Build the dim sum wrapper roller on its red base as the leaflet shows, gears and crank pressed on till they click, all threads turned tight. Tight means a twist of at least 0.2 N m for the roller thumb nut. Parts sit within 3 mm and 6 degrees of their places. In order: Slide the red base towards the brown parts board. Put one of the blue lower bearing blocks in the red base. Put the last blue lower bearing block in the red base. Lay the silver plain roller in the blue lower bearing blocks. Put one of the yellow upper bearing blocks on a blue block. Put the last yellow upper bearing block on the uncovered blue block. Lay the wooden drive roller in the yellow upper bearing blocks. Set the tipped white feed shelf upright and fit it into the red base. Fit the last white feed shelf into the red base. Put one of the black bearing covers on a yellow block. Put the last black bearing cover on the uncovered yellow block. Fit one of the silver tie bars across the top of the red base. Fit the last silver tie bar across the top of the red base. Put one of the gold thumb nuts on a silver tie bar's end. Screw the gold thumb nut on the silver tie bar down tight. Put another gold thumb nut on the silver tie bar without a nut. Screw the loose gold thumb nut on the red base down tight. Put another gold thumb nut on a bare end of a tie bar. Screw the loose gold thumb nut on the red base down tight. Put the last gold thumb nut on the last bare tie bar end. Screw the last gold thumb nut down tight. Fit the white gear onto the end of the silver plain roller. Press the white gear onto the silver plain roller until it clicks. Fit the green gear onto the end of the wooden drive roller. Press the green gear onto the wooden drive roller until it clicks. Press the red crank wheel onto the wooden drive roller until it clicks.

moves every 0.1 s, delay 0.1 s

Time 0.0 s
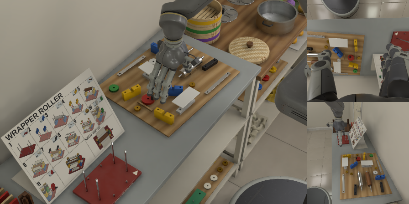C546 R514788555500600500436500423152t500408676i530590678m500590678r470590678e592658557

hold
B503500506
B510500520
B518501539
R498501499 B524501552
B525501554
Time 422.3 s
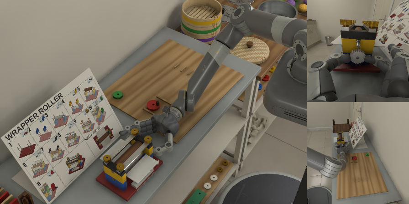C546 R488840520441507420419500559036t500469657i530594676m500528660r470594676e587771624

R506500507
R505500507t500499500i500513493m500502500r500513493
R503500504i500520489r500517491
Rt500500501i500522487m500501501r500521488
R500500500i500518487r500518488
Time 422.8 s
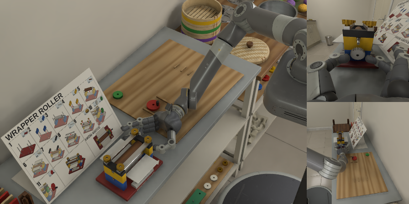C546 R491840523441507420420500559041t500466657i530611667m500531659r470609668e589770626

Ri500512491r500513490
Ri500508494r500509493
Ri500504496r500505496
Rt500506500m500495500r500503497
Ri500501499r500501499
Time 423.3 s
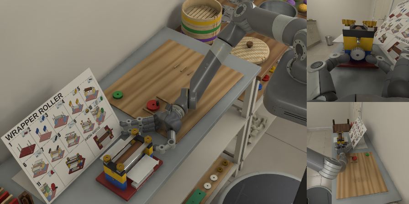C546 R491840523441507420419500559042t500466658i530622659m500531660r470624658e589770626

Rm500495500
Rt500504500m500495500
R499500499m500495500
R497500496t500502500
R496500494t500503500m500497500
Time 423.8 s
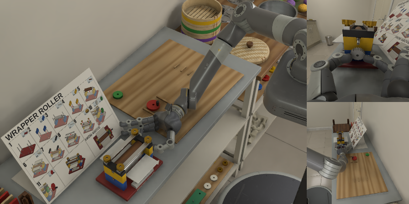C546 R490840523441507420419500559028t500473658i530622659m500524660r470625657e589770626

R496500494t500499500m500499500
R496500494t500505497i500501499m500487494r500497503
R495500492t500505497i500498502r500493506
R494500491t500505499i500497503m500488495
R494500489i500497503m500488496
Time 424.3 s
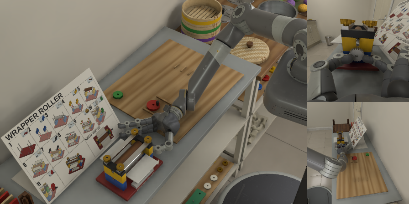C546 R489840521441507420419500559022t500476654i530621661m500521659r470621660e587771625

R495500488t500503501i500497502m500489496r500495504
R496500488i500497502r500494504
Rt500502502i500498502m500489496r500494505
R497500488i500499500m500489496r500494504
Ri500500499m500488495r500494504
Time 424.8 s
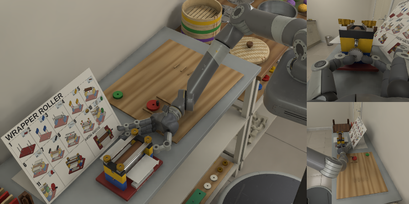C546 R488840521441507420419500559015t500481652i530614666m500519657r470613667e586771624

Rt500501502i500497502r500496502
Rt500499504i500492505m500490497r500494504
R498500488t500497504i500492505m500492498r500493504
Rt500496505i500492505m500494499r500492505
Rt500495505i500492504m500495499r500495503
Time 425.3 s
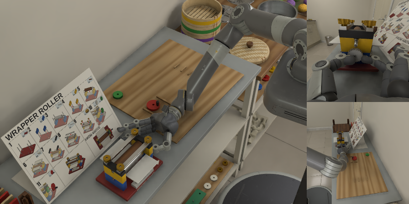C546 R488840521441507420419500559014t500482651i530606671m500519657r470604672e586771624

R498500488i500493504m500496500r500496502
R499500490t500494506i500496502m500497501r500499500
R502499494i500509495m500500501r500509494
R505499497t500493507i500520487m500503503r500516490
R507499500t500493506i500521486m500505502r500516490
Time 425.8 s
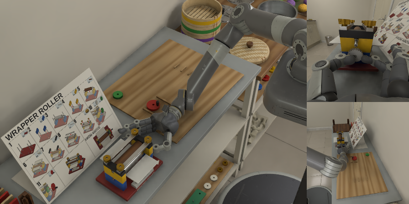C546 R488840521441508420419500559015t500481653i530604672m500520658r470604672e587771624

R507499503t500493505i500515489r500516489
R506500505t500494504i500509492m500502501r500512490
R504501506t500497501
R502500504t500499500
Rt500501499m500499499
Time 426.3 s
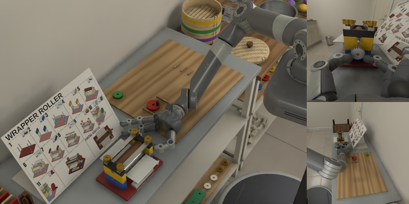C546 R491840523441507420419500559028t500473658i530623658m500525661r470623658e589770626

Rm500499499
hold
R500500499
hold
hold
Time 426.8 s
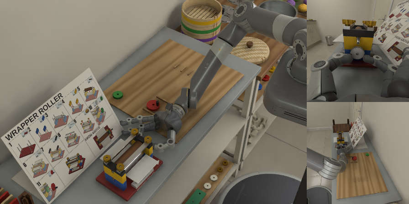C546 R491840523441507420419500559027t500474657i530624657m500524660r470625657e589770626

hold
R503500504
R506500508
R507500510
R506500509
hold
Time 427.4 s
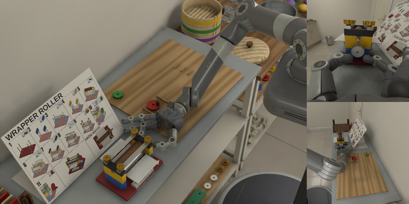C546 R493840527441507420420500559026t500474657i530624657m500524660r470625657e592768628

R501500501
hold
hold
Rt500515506m500491503
Rt500514507
Rt500515506m500491503
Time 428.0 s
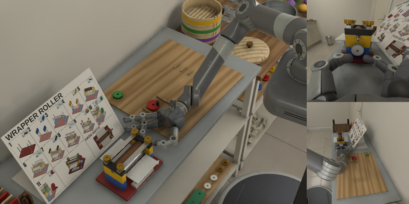C546 R494840527441507420419500559019t500479661i530624657m500521662r470625657e592768628

Rt500518501m500491502
Rt500514500m500491502
Rt500510500m500491502
Rt500505501m500491502
Rm500491502
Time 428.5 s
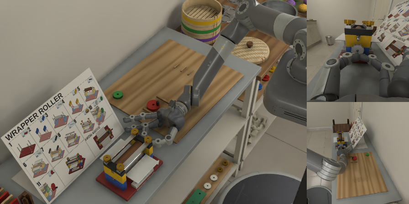C546 R494840527441507420419500559000t500495666i530624657m500513667r470625657e592768628

Rt500504500m500491502
Rt500504499m500490501
Rt500504499m500492501
Rt500502500m500494502
R500500499t500500502m500495502
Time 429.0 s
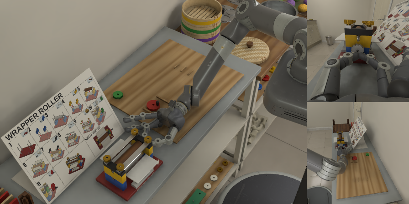C546 R494840527441507420419500559000t500492671i530624657m500511674r470625657e592768628

R500499495t500500502
R499498492
R498498492
R497499493m500496498
R496499493m500494497
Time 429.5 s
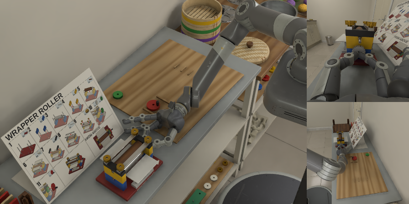C546 R493840525441508420419500559000t500490674i530624657m500510677r470625657e592769627

R495499491m500491496
R493500490t500503500m500488495
R492500488t500504500m500485493
R490500485t500505501m500483493
R490500485t500505501m500491497
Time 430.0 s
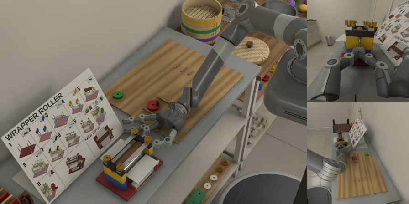C546 R493840524441507420419500559000t500491673i530624657m500509676r470625657e591770627

R491500485t500506501m500495498
Rt500505501m500496498
R493500490m500495498
R494500494t500501500m500494498
Rt500498500
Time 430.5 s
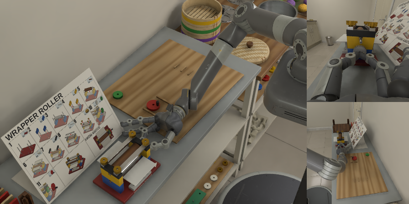C546 R492840522441507419419500559000t500494675i530624657m500512677r470625657e590771626

Rt500494499
Rt500492499m500494498
Rt500492499m500494498
R498500494t500477500m500513500
R502500498t500473493m500526484
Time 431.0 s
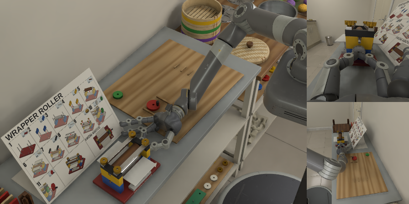C546 R491840522441507420420500559000t500489673i530624657m500509676r470625657e589771626

R504500502t500477486
R502500507500501500500m500517487
R499500508t500497491m500505496
R498500505500501500500t500498495m500502499
R498500502500501500500m500501500
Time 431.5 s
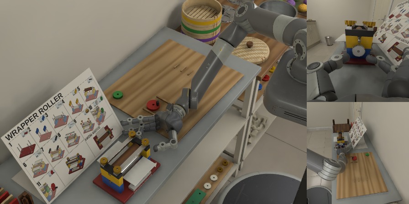C546 R491840523440507420420500560043t500466659i530624657m500533660r470625657e591771626

R500500501t500496502
Rt500498501
Rt500499501
hold
hold
R496500494
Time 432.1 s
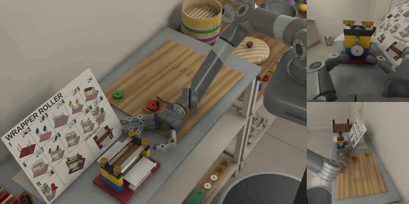C546 R491840524440507421420500561046t500464658i530624657m500534660r470625657e591771627

R492500488e490503494
R492500487
R493500489
R494500492
R495500493
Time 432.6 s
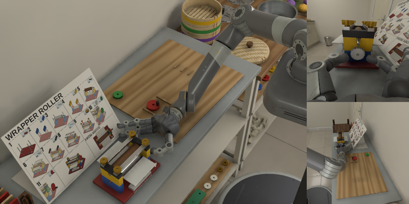C546 R487840519440507421420500560047t500464658i530624657m500534660r470625657e587773624

R497500496
hold
hold
R500500500
Rt500503500m500496500
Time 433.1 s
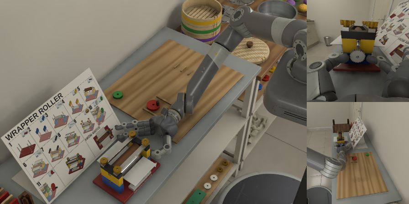C546 R486840517440507421420500561047t500464658i530624657m500534660r470625657e586773623

Rt500504500m500495500
Rm500495500
Rt500505500m500495500
Rt500506500m500495500
Rm500495500
Rt500504500m500499500
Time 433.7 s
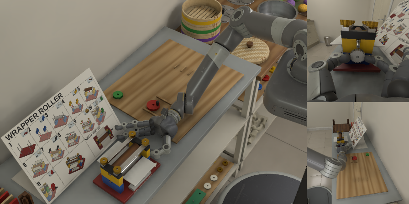C546 R486840517440507421420500561034t500470658i530624657m500527660r470625657e586774623

Rt500503498i500498502m500493497r500498502
Rt500507496i500495504m500485493r500495505
Rt500511494i500493506m500478489r500493506
Ri500492506r500492506
R501500501t500513494i500492506m500479490r500492506
R502500502i500492506r500492506
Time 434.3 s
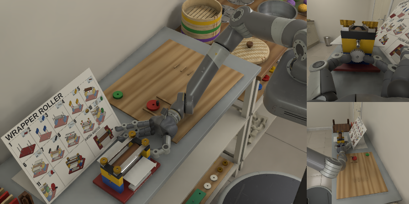C546 R486840517440507421420500561030t500471658i530618662m500524659r470618663e586774623

R503500503i500492505r500492505
R503500503i500492505r500492505
R502500503t500513494i500492505r500492505
R502500503t500514493i500492504m500478489r500492505
Rt500515493i500493504r500492505
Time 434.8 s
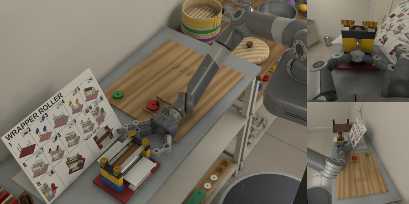C546 R487840518440507421420500561029t500471658i530607669m500524660r470607670e587773624

R502500503i500493504r500492504
hold
R502500502i500495503
Ri500496502r500497501
hold
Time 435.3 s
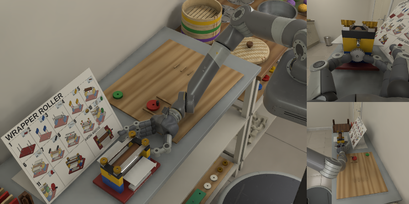C546 R487840518440507421420500561029t500472659i530598675m500524661r470597675e587773624

Rt500511494m500482491
R501500502500499500500t500504498i500501500m500494497r500501500
Rt500499500i500502499m500501500
Rt500498500m500502500
R502499503t500496500m500504500
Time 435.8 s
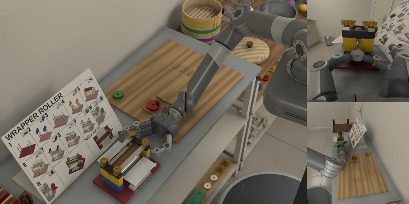C546 R488840519440507420420500560029t500472659i530597675m500524661r470596676e587772624

R506499508500501500500t500495500m500505500
R510496514t500492500i500513493m500509500r500514492
R509483516501501499500t500494499i500517490m500507499r500520488
R504472516503502497500t500496499i500516490r500522486
R496477521508505494500i500515489r500516489
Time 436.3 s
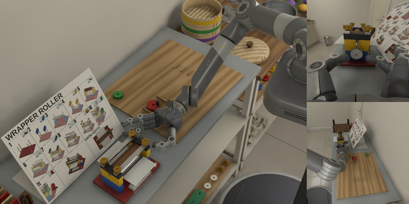C546 R491835525439509422421500562045t500465658i530609668m500533660r470610668e592768628

R490488527512507491500i500511492r500510492
R487496529513508488500i500508494r500506495
R486499529513509487500i500506496
R486499529513509487500r500502498
R487499529512509487500
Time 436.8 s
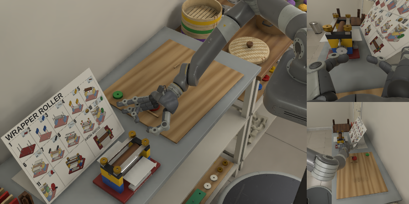C546 R485831540433538436431500572047t500464658i530623658m500534660r470624658e598753634

R487500530512509486500
R487500530512509486500e499497500
R485499530512509486500e488485498
R485500529511510485500e477472495
R485501529510510484500e469462491
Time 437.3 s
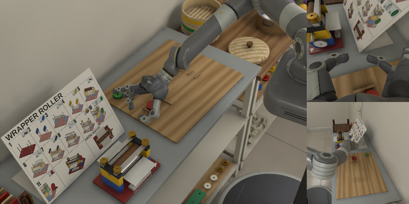C546 R478831557438566458445500583047t500464658i530624657m500534660r470624657e599748635

R485500529510509484500
R485499530509509484500
R484500530509509484500e467469481
R484501529508509483500e467479479
R485501530508509483500e466485477
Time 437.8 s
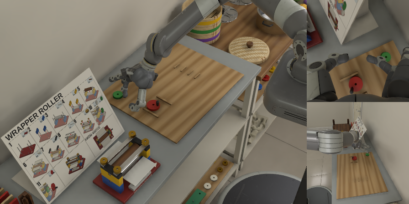C546 R470832574456588481460501592047t500464658i530624657m500534660r470624657e581729627

R485500530507509483500e467490476
R484501529506509483500e466498474
R484501530506509482500e464506471
R484502530505509482500
R486503527504508484500
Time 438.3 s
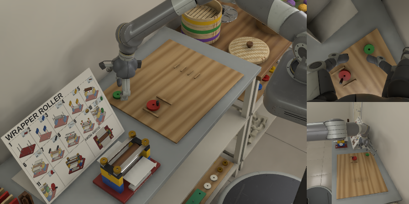C546 R462833590485599496477501597047t500464658i530624657m500534660r470624657e564726614

R488505523504507486500
R492510516503505490500
R496516509502502495500
R499513504
R500506502501500500500
